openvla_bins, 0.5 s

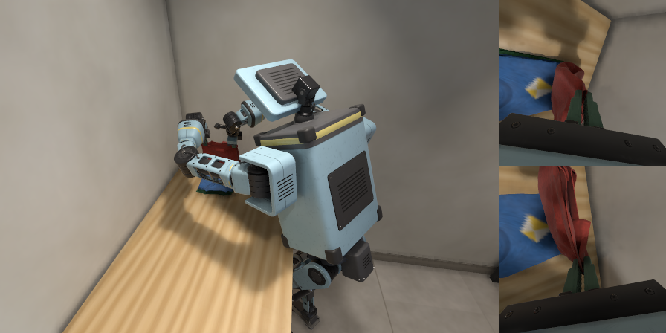R -86 -119 1417, -2 45 89, 8 -89 45, 7. L -243 -128 1433, 10 45 89, 9 -89 45, 6. Base. Camera 1650, 1 -84 -54

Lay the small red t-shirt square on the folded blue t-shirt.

125 156 115 135 129 129 12 126 156 115 135 129 126 15 128 128 128
